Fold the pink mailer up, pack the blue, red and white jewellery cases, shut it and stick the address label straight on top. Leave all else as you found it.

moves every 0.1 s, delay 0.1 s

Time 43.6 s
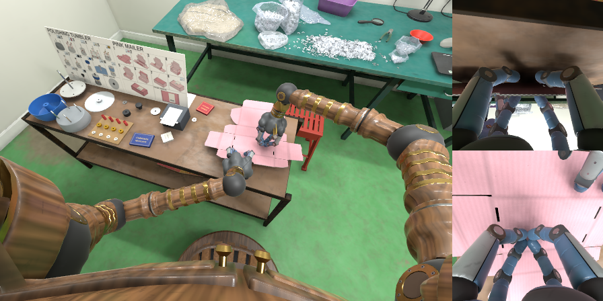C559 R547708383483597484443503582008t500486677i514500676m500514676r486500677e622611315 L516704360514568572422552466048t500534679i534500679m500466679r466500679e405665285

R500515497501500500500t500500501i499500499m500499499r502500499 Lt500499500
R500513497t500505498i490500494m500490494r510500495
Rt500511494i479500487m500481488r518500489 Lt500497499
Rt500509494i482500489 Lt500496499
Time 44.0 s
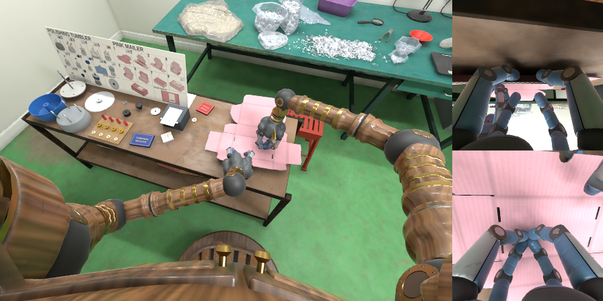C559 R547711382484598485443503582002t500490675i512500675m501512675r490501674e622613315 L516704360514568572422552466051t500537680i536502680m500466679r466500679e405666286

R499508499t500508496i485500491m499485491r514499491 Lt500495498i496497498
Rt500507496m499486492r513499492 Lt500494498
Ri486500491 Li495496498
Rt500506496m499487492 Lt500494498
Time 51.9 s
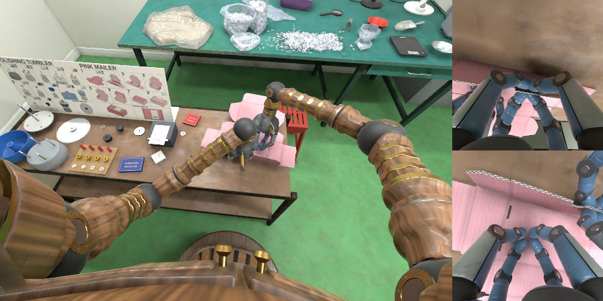C559 R542710382486592464426515565016t500484679i517500679m501519680r484500678e607612325 L516703369499596527431519431001t500513671i512508670m503493669r491499670e431666299

R500512493498497499500m494507503r465493511 L504507494501498499500 B505513486
R501512493498497499500m494506503 L504507495501498500500 B504512487
R501512493r464493511 L504507495500498500500 B504511488
R502512493499498499500m494506502 L505507496e500501499 B504510489
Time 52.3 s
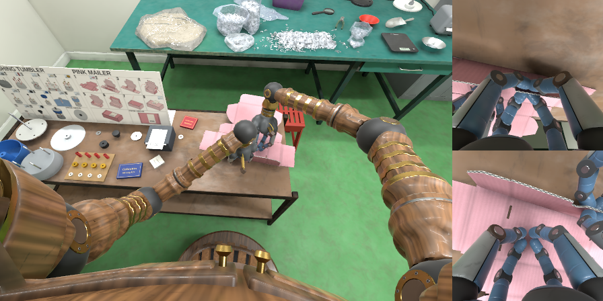C559 R541710381488592463423515562016t500484679i517500679m501519680r484500679e606612326 L515703367498596527433519428001t500513671i512508670m503493669r491499670e432667297

R502513493m494505502 L505507496500499499500e499501498 B504509491
R502513494498498499500m493505502 L504507497 B503508492
R501512494r463493511 L504507497501499500500 B502507493
R502512494499499498500m493504502 L504507498501499500500 B502505494
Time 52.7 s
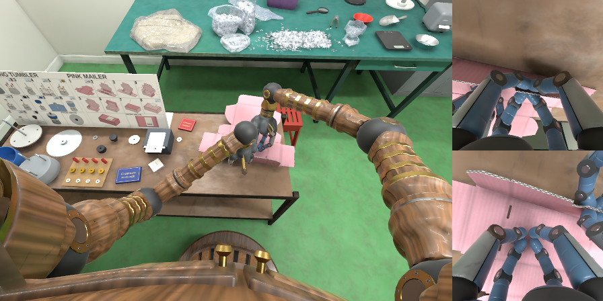C559 R540710380489592463421515560015t500484679i517500679m501518680r485500678e605612326 L515703366498596527435519426001t500513671i512508670m503492669r491499670e432668296

Rr463493511 Li475492482 B502504495
R503513495m493503501r463493511 L505507499 B501503497
Lr525501481
Rr462494511
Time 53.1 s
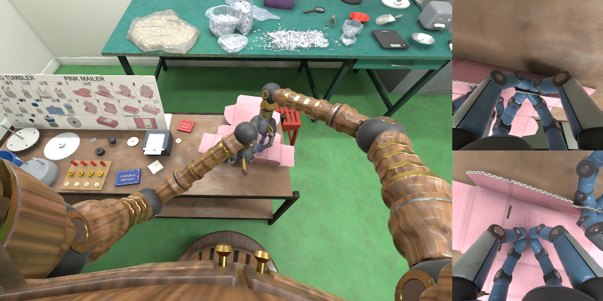C559 R540710380490592463421515560015t500484679i517500679m499518679r484499678e606612326 L515703365497596527436519426001t500513671i512508670m503492669r491499670e432668296

hold
hold
R501500500500500500500m495503501 L501500500500500500500
Rr461495511
Rm501500500 Li474493481m496524482r525501480
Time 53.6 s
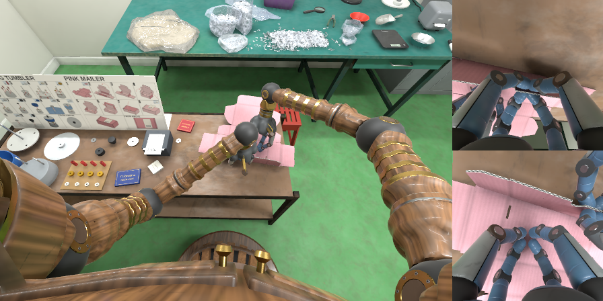C559 R539708380489593464421514560017t500484679i517500679m494520680r477496681e606611325 L515703365497596527436519425001t500513672i512507670m504492669r492499670e432668295

Rm505497499r470499508 Lt500482488
Rr471500508
Rr473501508 Lt500489493i482496488m497515489r516502488
Rr475502508 Lt500499499i497496499m499501499r500502499
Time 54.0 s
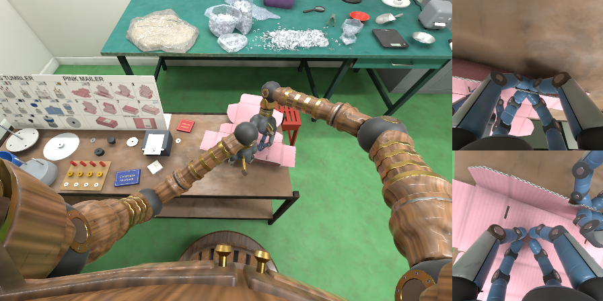C559 R539708380490593464421515560015t500484679i517500679m499518679r476496682e606611325 L515703364497596527436519426001t500513672i512507671m504492670r492498671e432668295

Rr476503508 Lt500505502i505497503m500493503r492502503
Rr478503507 Lt500510503i511495504m500487505r487502504
Rr479504507 Lt500514504i516495505m499482506r481502506
Rr480504506 Lt500512503i517494505m498484505r482501505
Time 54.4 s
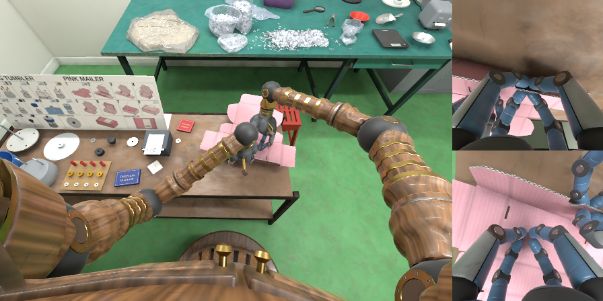C559 R539708380490593464421515560015t500484679i517500679m499518679r477497682e606611325 L515703364497596527436519426018t500521675i520506674m504484673r482500674e431668295

Rr481505506 Lt500508503i515494505m498488504r489500504
Rr482506506 Li511493504m498493503
Rr483506506 Lt500502501i507493502
Rr484506506 Li503494501
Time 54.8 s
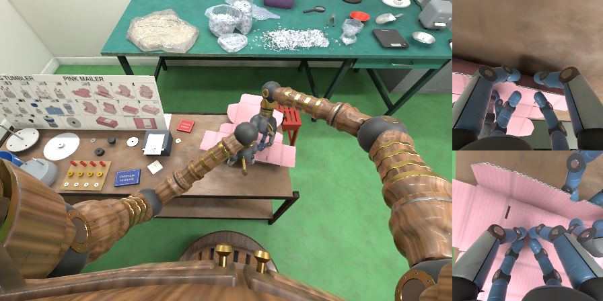C559 R539708380490593464421515560015t500484679i517500679m499518679r478497681e606611325 L514703364497596527436519426043t500531679i537501680m501469678r468501679e431668295

Rr485507505 L500499500i500496500
Rr486507505 Li497497500m499500500
Rr487508505 L500498500i496497499
Rr488508504 L499498499501501500500i495497499
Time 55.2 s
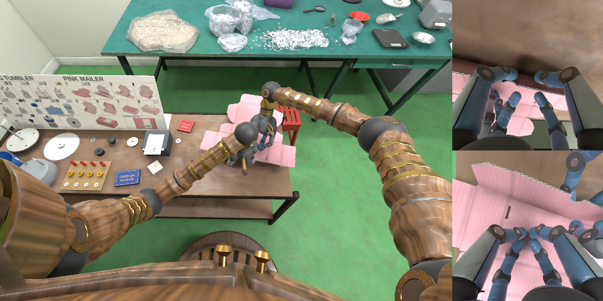C559 R540709380490593464421515560015t500484679i517500679m499518679r479498681e606611325 L514703364497596527436519426044t500532679i538500681m500468679r468501679e431668295

Rr489508504 L498498499503503500500i494497498
Rr490508504 L496497497505506499500i493497498e498507482
L495496495508509499500i493498498e496510472
Rr491508504 L495496495509511499500i494499498
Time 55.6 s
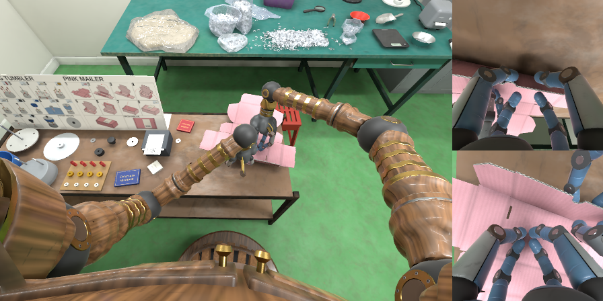C559 R540709379490593464421515560015t500484679i517500679m499518679r480499680e606611325 L513702364500595532431523432044t500532679i535498680m500468679r468501679e430670287

L495496496510511500500i495500498e480502486
Rr492507503 L495498495511508500500i496500498e468495498
Rr493506503 L494501493512505499500e459490506
Rr493506503 L493504491512504498500i497500499e458488507
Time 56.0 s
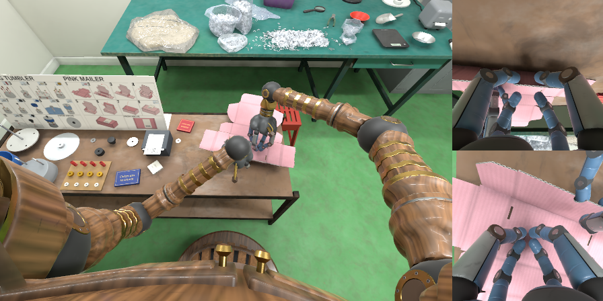C559 R540709379490593464421515560015t500484679i517500679m499518679r480501680e606611325 L512700362506588547422534447044t500532679i531498679m500468679r468501679e416669285

Rr493505503 L493504490512504498500i498501499e462488504
R498502499499502501500r494505503 L493505490513503498500e466488501
R498499500499507501500 L493507489514502498500i500501500e470489499
R498494503499512500500 L494507490512501498500i502501501
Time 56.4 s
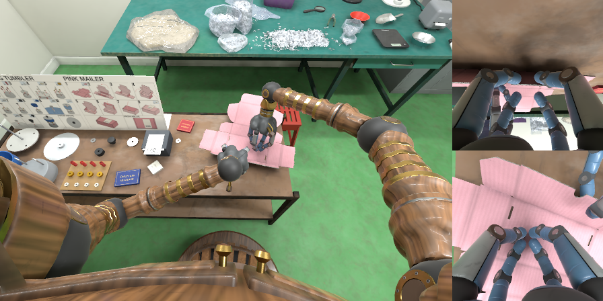C559 R540709380489592463423515562015t500484679i517500679m499518679r481502680e606612325 L509702359511576564421546459044t500532679i529499678m500468679r468500679e401664285

R499490506499517500500r495503502 L497503494
R501490506499516500500r501499500
R502495505499509501500r506495498
R500501504500503501500r507495497
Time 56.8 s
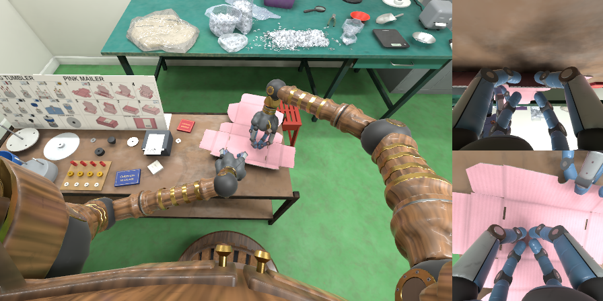C559 R539706382481592465438516577014t500484679i517500679m499518679r478503682e608612323 L508703357513571570421550463044t500532679i531500679m500468679r468501679e398663285

R500508501
R500510499e494502502
R499509499
R500506500
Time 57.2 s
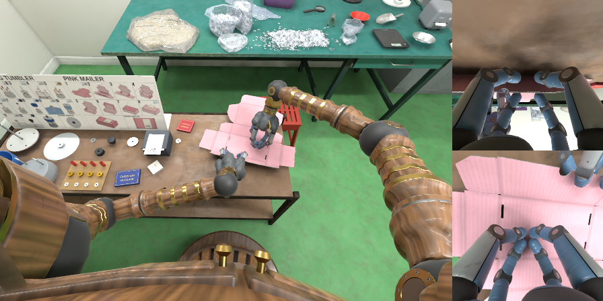C559 R539709383481592465439516577014t500484679i517500679m499518679r483500679e607613323 L508703357513571569421550463044t500532679i531500679m500468679r468500679e398663285

hold
hold
hold
R499502498r497501501
R499505497
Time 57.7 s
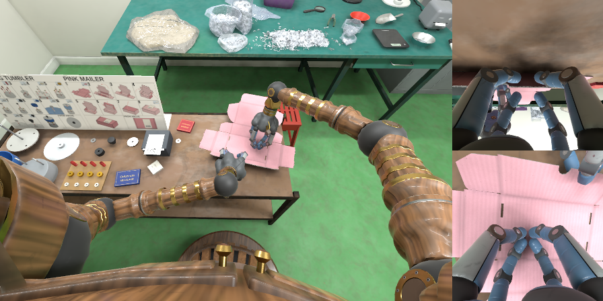C559 R539710383480592466439516577014t500484679i517500679m500517679r486499678e607614323 L508703357513571569421550463044t500532679i531500679m500468679r468500679e398663285

R499507496m499500500r496501502
R498509495r495501503
R498510494r493502504
R498510494m498503502
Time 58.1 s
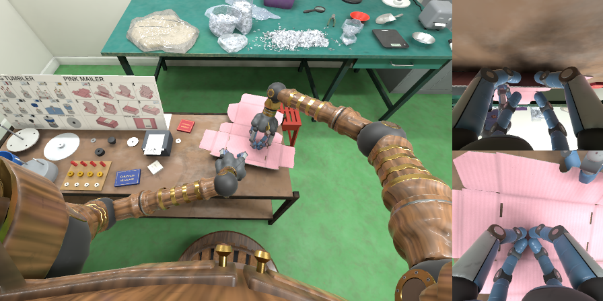C559 R539711383480592466439515578010t500484679i517500679m502513676r488499676e607614323 L508703357513571569421550463044t500532679i531500679m500468679r468500679e398663285

R498510494m497505503r490503506
R498510494m497506504r488503507
Rm496507505r486503507
Rm496509506r485503508
R499510494m495510506r483503509
Rm495511507r482504509
Rm495512507r481504509
Rm495513507r480504510 L500498503500501500500
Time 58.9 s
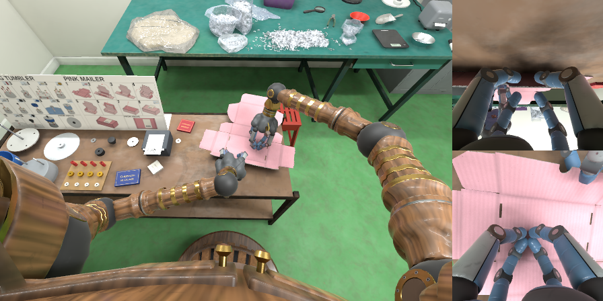C559 R539711383480592467439515578009t500484679i517500679m501512676r489499676e607615323 L508703357513571569421550463044t500532679i531500679m500468679r468500679e398663286

Rm495514507r479504510 L501496510500504500500
R499512494m495515508r478505510 L501494517501505500500
Rm495516508r477504510 L502491522502504499500
Rm494517508r475505511 L504491522503503499500
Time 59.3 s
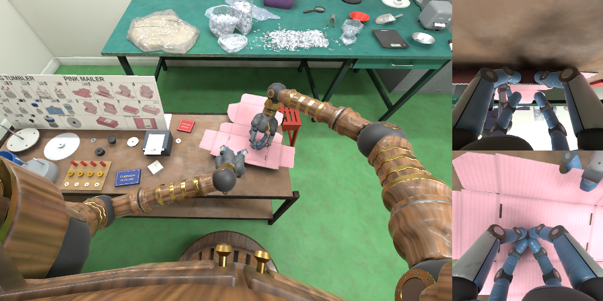C559 R539711383480592467439515578009t500484679i517500679m501512677r488499676e607615324 L509701364517570570420550468044t500532679i532501679m500468679r468500679e397661289

Rm494518508r474505511 L504493519504502499500i500499500
Rm494519508r473505511 L503496516504501499500i499498500
R499512495r472504511 L503498514504500499500i498497500
Rm495520509r471504511 L503500513i497496499
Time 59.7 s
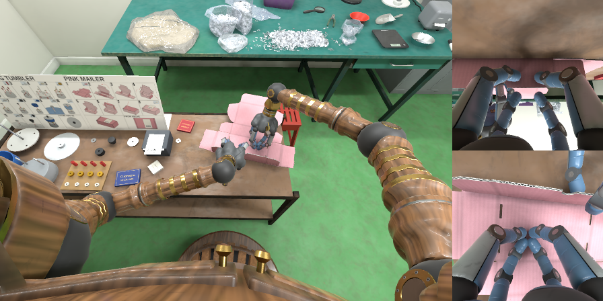C559 R539711383480592467439515578010t500484679i517500679m500513677r488500676e607615324 L510699371519567572419552472044t500532679i534503680m500468679r468500679e398661291

Rm495520509r470504512 L503501512500500500500i496495499
Rm495521509r470504512 L503502513498499500500
Rm495522509r469504512 L503503512496499501500i496495499e512505502
Rr468503512 L503504511495500501500i496495499
